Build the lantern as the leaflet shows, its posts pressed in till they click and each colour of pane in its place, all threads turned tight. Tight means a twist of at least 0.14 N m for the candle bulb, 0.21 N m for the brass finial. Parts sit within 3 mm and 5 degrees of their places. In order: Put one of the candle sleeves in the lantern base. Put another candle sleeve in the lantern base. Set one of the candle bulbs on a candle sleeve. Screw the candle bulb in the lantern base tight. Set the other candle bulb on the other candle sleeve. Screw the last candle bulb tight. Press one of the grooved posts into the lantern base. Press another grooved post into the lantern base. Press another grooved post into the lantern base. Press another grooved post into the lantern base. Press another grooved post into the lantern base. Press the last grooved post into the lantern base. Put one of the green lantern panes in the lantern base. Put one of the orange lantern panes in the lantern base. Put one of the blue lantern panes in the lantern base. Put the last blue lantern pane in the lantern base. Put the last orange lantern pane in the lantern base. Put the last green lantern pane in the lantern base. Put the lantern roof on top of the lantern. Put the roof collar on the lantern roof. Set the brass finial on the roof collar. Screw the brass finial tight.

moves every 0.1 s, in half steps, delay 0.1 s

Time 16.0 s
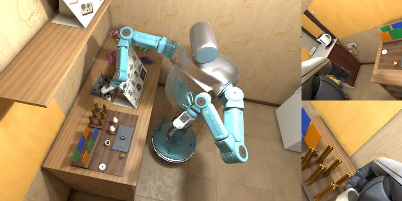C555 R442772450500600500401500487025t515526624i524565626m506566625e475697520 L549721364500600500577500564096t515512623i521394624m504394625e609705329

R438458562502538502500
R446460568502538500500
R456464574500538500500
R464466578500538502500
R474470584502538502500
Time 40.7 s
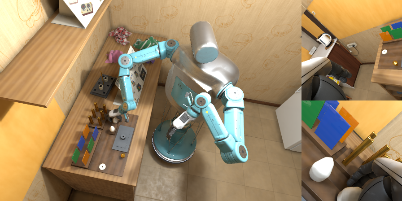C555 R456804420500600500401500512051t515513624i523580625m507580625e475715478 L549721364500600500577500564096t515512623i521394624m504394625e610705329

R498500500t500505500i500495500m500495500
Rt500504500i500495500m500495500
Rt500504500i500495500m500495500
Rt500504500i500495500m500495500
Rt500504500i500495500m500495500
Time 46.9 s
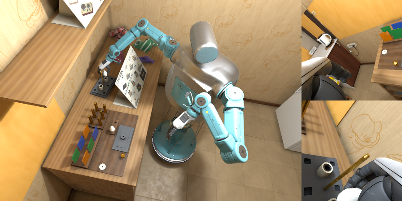C555 R426790520498600500411499455026t515525624i524566625m507566625e502703557 L549721364500600500577500564096t515512623i521394624m504394625e609705329

R500514500
R500516500
R500516500
R500510500
R500504500
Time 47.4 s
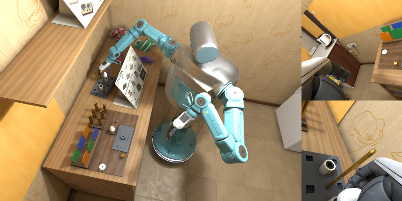C555 R426794520498600500411499455026t516524624i523566625m507566625e500703555 L549721364500600500577500564096t515512623i521394624m504394625e610705329

hold
hold
R502500500500512500500t501518496i499491498
R502500500500526500500
R502500500500534500500t501517496i499492498m500491496
R502502500500540500500t501516496
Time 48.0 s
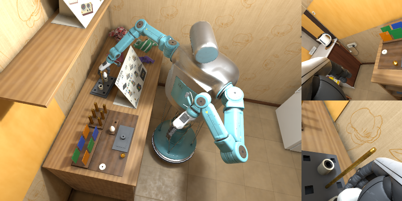C555 R426794520498600501407499463026t515525624i523566625m507567625e500703555 L549721364500600500577500564096t515512623i521394624m504394625e610705329

R502502500500556500500
R500500500502570500500t502515496m499490497
R500500500502584500500
R500500500500592500500
R500502500500596502500e450500448
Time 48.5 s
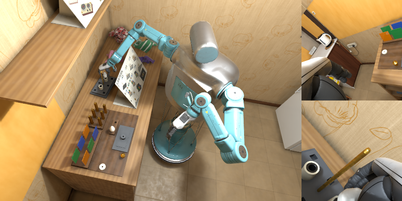C555 R425794520500600502401499515027t514525624i523566625m507568625e497703552 L549721364500600500577500564096t515512623i521394624m504394625e609705329

R500502502500596500500
R502502502502596500500
R502502500502598500500e450508428
R502500500502592498500
R502502500500582498500
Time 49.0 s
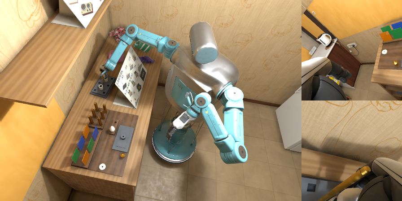C555 R425794520500600502447498585027t515525624i523566625m506567625e484704537 L549721364500600500577500564096t515512623i521394624m504394625e609705329

R502502498500556500500
R502500498
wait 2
Rt501514497i499493498m500493497
Rt500506499i500497499m500497499
Rt500499500i500501500m500501500
R500500498502494498500
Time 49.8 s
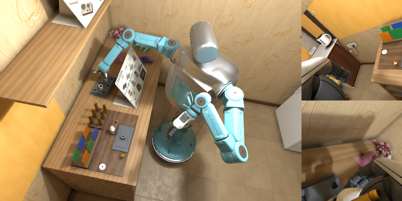C555 R426794520500600501485499599027t516524624i524566625m507567625e479706529 L549721364500600500577500564096t515512623i521394624m504394625e610705329

R500500498500470498500t500498500i499502500m500501500
R500498500498442500500t500498500i500502500m500502500
R500498500498416500500t500496500i500503500m500504500
R498498500500402500500t500498500i500503500m500504500
R498500500500396502500t499499500i500503500m500504500
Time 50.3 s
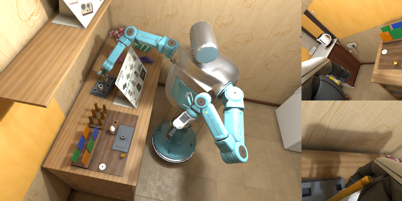C555 R426794520500600500451500587034t517521624i524570625m507570625e484704537 L549721364500600500577500564096t515512623i521394624m504394625e610705329

R500500498498394502500i500502500
R500498498498394500500i500502500
R500498500500396500500
R500500500500410500500
R502500500498426500500
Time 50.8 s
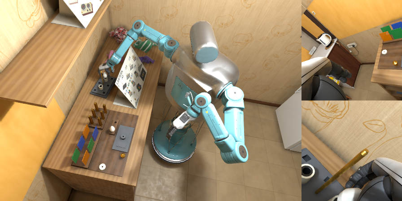C555 R426794520501600500401501513039t516520624i524574625m507574625e496702552 L549721364500600500577500564096t515512623i521394624m504394625e610705329

R500498500498446502500
R498498502498470502500
hold
hold
hold
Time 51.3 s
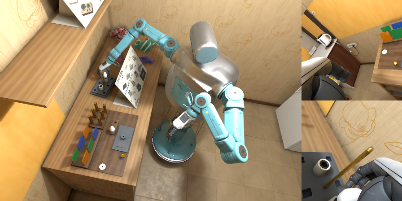C555 R426794520500600500404500472039t516520624i524574625m507574625e499701554 L549721364500600500577500564096t515512623i521394624m504394625e610705329

Rt499502500i500499500m500498500
Rt499505500i500495500m500495500
Rm500495500
Rt500505500i500496500m500495500
Rt500499500i500496500m500495500
R500500500500502500500i500496500m500499500
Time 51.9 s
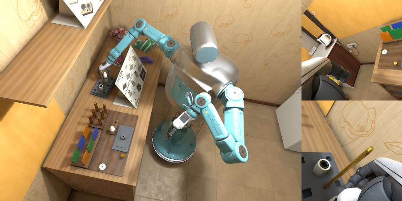C555 R426794520500600500404500473030t515524625i524569625m507569626e499701554 L549721364500600500577500564096t515512623i521394624m504394625e610705329

Ri500495500
R500500500500504500500t501506499i500499500m500497499
R502500500500524500500t501512498i499497499m500494498
R502500500500548500500t501513498i499496499m500493498
R500500500500572500500i499495498
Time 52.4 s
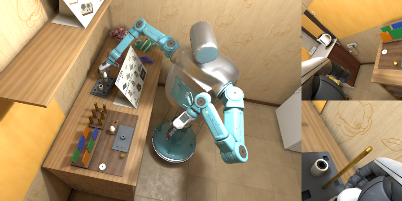C555 R426794520500600500401500484028t515525624i524567626m507568626e499702554 L549721364500600500577500564096t515512623i521394624m504394625e610705329

R498500502502592500500t501512497i499493498m499492497
R498500502502602500500t501513497m499491497
R500500502500606500500t502515496i499493498
R502500502500606500500
R502500502502604500500e446510430
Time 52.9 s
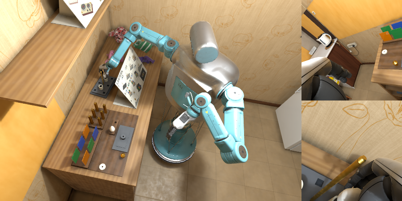C555 R425794520500600499423501563027t515525624i524566625m506567626e491704546 L549721364500600500577500564096t515512623i521394624m504394625e609705329

R502500502502598500500t501515496
R502500502502590500500
R502500500500562500500
R502500500500528498500
Rt499514496
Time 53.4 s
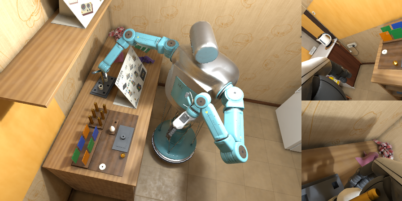C555 R425794520500600499484500599027t516525624i524567625m506567625e480707531 L549721364500600500577500564096t515512623i521394624m504394625e609705329

hold
R502500500502498500500
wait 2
Rt499510498i499496499m500495498
Rt500502500i500499500m500499500
Rt500499500i500501500m500501500
R502500500500492500500t500499500i500501500m500501500
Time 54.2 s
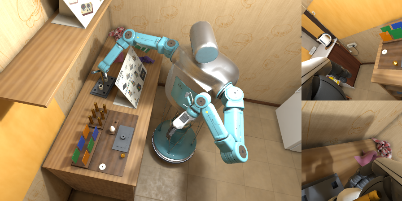C555 R425794520500600500486500599028t516524624i524567625m506567626e480707530 L549721364500600500577500564096t515512623i521394624m504394625e610705329

R500500500500468500500t500498500i500502500m500502500
R498500500500442500500t500498500i500502500m500503500
R498500500500418500500t499496500i500504500m500504500
R500500498500402500500m500504500
R500500498500396500500t499499500
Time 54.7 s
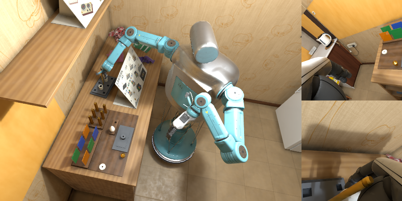C555 R425794520500600500451500587035t516521624i524570625m506571626e484706537 L549721364500600500577500564096t515512623i521394624m504394625e610705329

R500498498500394500500i500501500
R500498500498394500500i500501500
R502500500498398500500
R502500500498412502500
R500498500498426502500
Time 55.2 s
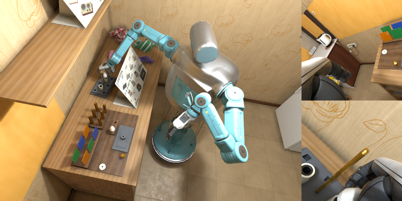C555 R426794520501600501402501521038t515520624i524573625m506574626e496702552 L549721364500600500577500564096t515512623i521394624m504394625e610705329

R498498500498444500500
R496498500498470502500
hold
R500500500500500500500
hold
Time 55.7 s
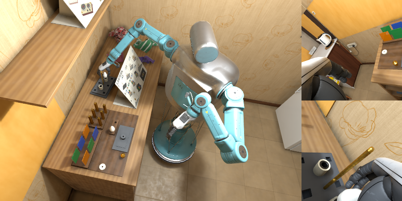C555 R425794520500600500404500472039t515520624i524573625m506574626e498701554 L549721364500600500577500564096t515512623i521394624m504394625e610705329

R500500500
Rt500502500i500499500m500497499
Rt500505500i500495500m500494499
Rt500505500
Rt500505500i500495500m500495500
Rt500499500i500495500m500501500
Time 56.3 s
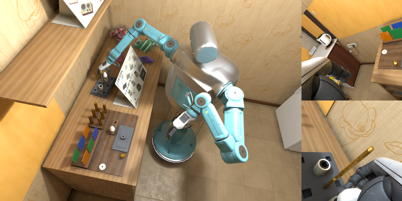C555 R425794520500600500404500473031t515523625i524570625m506569625e498701554 L549721364500600500577500564096t515512623i521394624m504394625e610705329

Ri500495500m500501500
Rt500503500i500499500m500499500
R500500500500502500500t500509498i499498499m500496499
Rt500510498i499498499m500496499
R500500500500520500500i499496499m500496499
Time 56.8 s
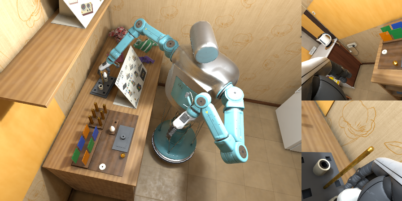C555 R426794520500600500404500474028t515524625i524567625m506568625e498701554 L549721364500600500577500564096t515512623i521394624m504394625e610705329

R500500500500544500500t501510498i499495499m500495499
R500500500500568500500t501511497i499494498m500494498
R498500500500588500500
R498500502500600500500t501511498
R500500502500604500500t502513497i499494499m499493498
